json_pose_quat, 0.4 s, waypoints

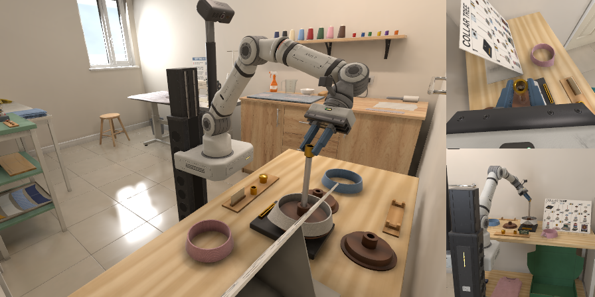R 604 -301 269, -22 -67 -70, -95 30 1, 25. Base. Camera 774 -897 500, -56 74 -36, 80 59 -3
{"arm": {"position": [0.604, -0.301, 0.269], "rotation": [0.313, 0.548, -0.743, 0.222], "gripper": 0.025}, "base": [0.000, 0.000, 0.000]}

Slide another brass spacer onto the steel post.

{"arm": {"position": [0.603, -0.300, 0.173], "gripper": 0.000}}
